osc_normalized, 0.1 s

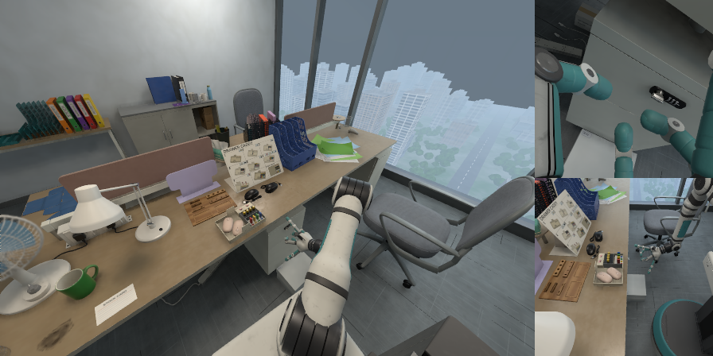R 475 -292 669, 86 21 -46, 1 -91 -40, 35, tips 0 -30 133, 112 -36 130, 14 19 132, -14 19 132, -113 -36 129. Base. Camera 16 139 1551, 68 -42 -60, -52 -85 0

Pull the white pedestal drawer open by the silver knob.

[0.051, -0.071, -0.079, -0.102, -0.108, 0.001, 0.60, 0.000, -0.023, 0.007, 0.000, 0.000, 0.000, 0.000, 0.000, 0.000, 0.000, 0.000, 0.000, 0.000, 0.000, 0.000, 0.000, 0.000, 0.000]
